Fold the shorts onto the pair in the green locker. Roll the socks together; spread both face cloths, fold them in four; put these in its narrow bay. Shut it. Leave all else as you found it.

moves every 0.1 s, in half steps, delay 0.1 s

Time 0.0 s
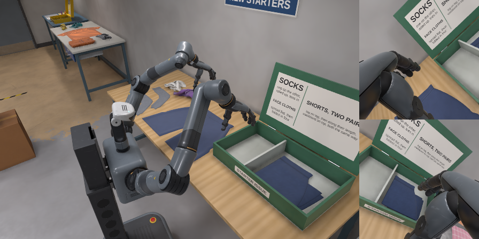C535 R552657461501600500591499541096t517487622i529606624m506607625r482607621e488671400 L528656556500600500409500459096t517513622i529394623m506393625r482393621e437662574

hold
B505500500
B518500500
B533500500
B542500500
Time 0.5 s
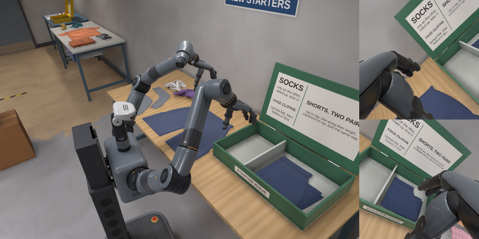C535 R556656463501600500591499541096t517487622i529606624m506607625r482607621e494671403 L532655558501600500409501459096t517513622i529394623m506393625r482393621e443662577

B541500500
B531500500
B515500501
B504500505
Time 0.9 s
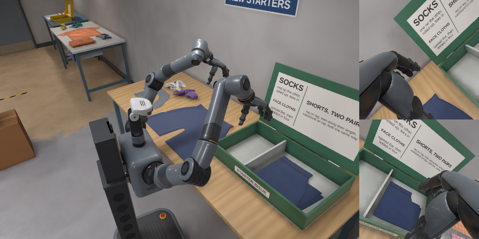C535 R572658470500600500591500541096t517487622i529606623m506607625r482607621e506671409 L548657566499600500409499459096t517513622i529394623m506393625r482393621e455662582

B501500514
B503500526
L506506508 B506500537
R508504509 L506506510 B509500546
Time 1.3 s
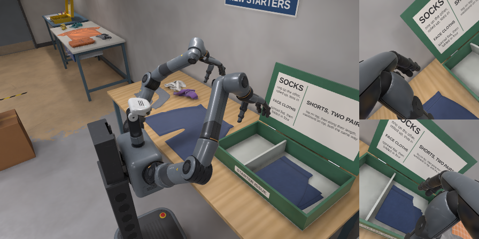C535 R572657479501600500588499547096t517487622i529606623m506607625r482607621e512671414 L542656572500600500412500453096t517513622i529394623m506393625r482393621e450662585

R501500507 B510501554
B511501561
B512501567
L498500501 B514501572
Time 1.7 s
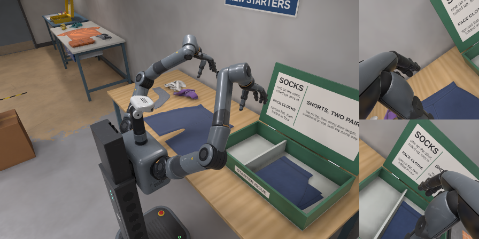C535 R576657508501600500579499562096t517487622i529606623m506607625r482607621e528671433 L529656594500600500421500439096t517513622i529394623m506393625r482393621e437662590

B515501577
R500500503 B515501580
B515501582
B516501583
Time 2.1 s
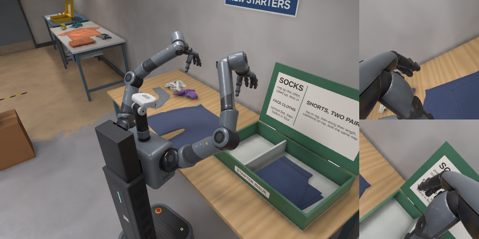C535 R573657546500600500562500578096t517487622i529606623m506607625r482607621e544671462 L508656619500600500438500422096t517513622i529394623m506393625r482393621e419662593

B516501582
B515501579
B514501575
B513501570
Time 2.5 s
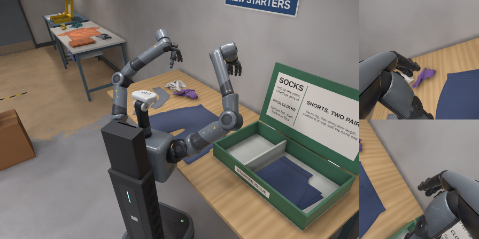C535 R561657582500600500542500591096t517487622i529606623m506607625r482607621e553671493 L481656638500600500458500409096t517513622i529394623m506393625r482393621e400662592

B512501564
B510501556
B509501547
B507501538
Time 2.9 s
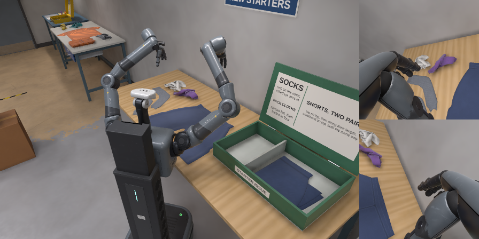C535 R547657606500600500526500597096t517487622i529606623m506607625r482607621e554671517 L458656647500600500474500403096t517513622i529394623m506393625r482393621e387662588

R502500496 L503498497 B506501528
B504501518
B502500508
R503498497 L504500499
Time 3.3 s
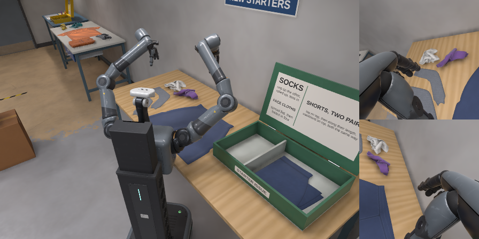C535 R542657614500600500520500598096t517487622i529606623m506607625r482607621e554671526 L450656650500600500480500402096t517513622i529394623m506393625r482393621e383662586

hold
hold
hold
hold
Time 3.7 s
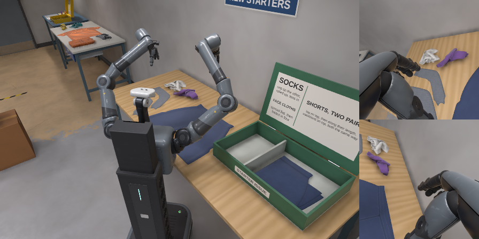C535 R542657613500600501520499598096t517487622i529606623m506607625r482607621e554671526 L451656649500600500480500402096t517513622i529394623m506393625r482393621e383662586

hold
hold
R496508517500498500500t500501500i500499500m500499500r500499500 L494508500500498500500t500499500i500501500m500501500r500501500
R491520536500494500500t500502501i500498501m500497500r500497500 L487520500500494500500t500498501i500502501m500503500r500503500
R485532557500490500500t500505501i500497501m500498500 L479534502500490500500t500493502i500504501
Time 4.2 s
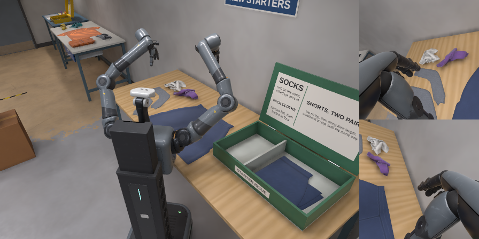C535 R542658615500600501519499598096t517488622i529605624m506606625r482606621e554671527 L450657649500600500481500402096t517512622i529395624m506394625r482394621e381662586

R483542570500488500500t500503501i500497501m500496500r500497500 L473544505500488500500t500497501m500504500r500504500
R482548575500488500500r500498500 L471550503500488500500
R481550574500486500500t500503501i500497500r500498500 L473550502500486500500t500498500i500502500r500502500
R481552571501486502500t500504501i500499500r500497500e492502533 L474552501500486500500t500496501r500502500
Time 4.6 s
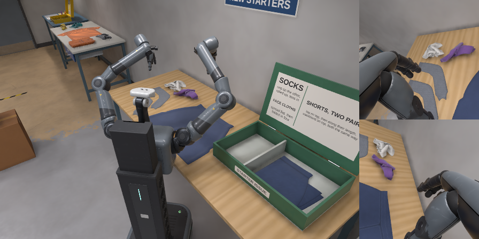C535 R538667630500600500510500600094t517491623i529602625m506602625r482602621e552671536 L445667650500600500490500401094t517508623i529399625m506398625r482398621e372666587

R483554570501486502500t500510502i500496501m500498500r500495500e490502535 L474554501500486500500t500491502i500505501m500502500r500504500
R486556567502486499500t500503500i500497500m500495500e491506536 L474556501497486500500t500498500i500503500m500504500
R486560567502486499500t500508501i500494501m500497500r500496500e493510538 L476560502497486500500t500492501i500505501m500503500r500505500
R486562564501486502500t500497499i500501499r500498500 L477562501500486500500t500503499i500500499m500502500r500502500
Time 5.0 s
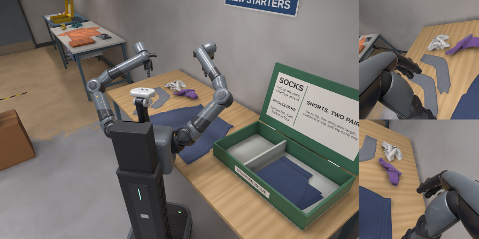C535 R534679645501600500499500600083t517499624i528597625m506599625r483598621e550672544 L439678650500600500500500400084t517502625i528403625m506401624r483402621e364669586

R486564561501486502500t500501499i500497499m500495500r500496500 L477564501500486500500t500499499i500503499m500505500r500505500e471514493
R487566558503486500500 L477566501500484500500m500505500
R487568556502486499500t500502499i500495500m500495500r500495500 L479568500500484500500t500498499i500505500m500505500r500505500
R490570553500486500500t500502500m500499500 L479572500498484501500t500497500i500503500m500501500
